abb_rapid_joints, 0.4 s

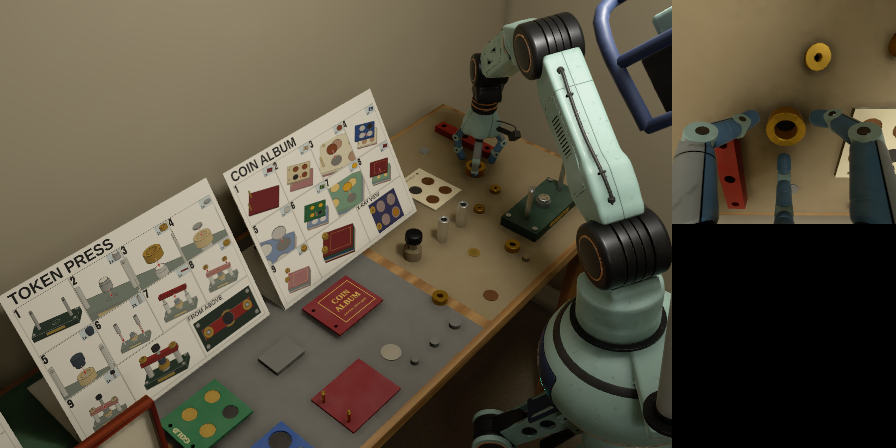R joints 71 43 86 12 48 -102, 165 -543 30, 0 0 -100, 92 39 0, 65, tips 0 -40 147, 35 20 146, -35 20 147. Torso joints 230. Base. Camera 343 1015 1132, 8 -76 -65, -99 -10 0
MoveAbsJ [70.5,42.8,86.1,12.3,48.3,-101.5], vmax, fine, tool0;
g_MoveTo 64.8;
Set_thumb [0.0,-39.9,146.7];
Set_index [35.1,20.5,146.3];
Set_middle [-35.1,20.3,146.5];
Set_torso [230.3];
Set_base [0.0,0.0,0.0];

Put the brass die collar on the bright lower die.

MoveAbsJ [70.3,44.1,86.4,12.6,46.6,-101.8], vmax, fine, tool0;
g_MoveTo 64.4;
Set_thumb [0.0,-39.9,146.8];
Set_index [34.9,20.5,146.2];
Set_middle [-35.1,20.4,146.6];
